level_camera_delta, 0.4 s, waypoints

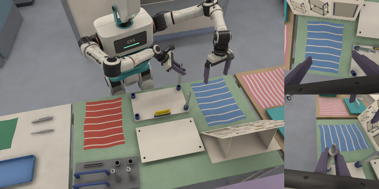R 217 946 846, 73 68 -4, -6 0 -100, 19. L 383 884 741, 8 99 -15, -90 0 -44, 128. Base. Camera 1142, -4 81 58, 100 5 0

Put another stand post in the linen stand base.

R501521501500500500481 L500500500 B500500500
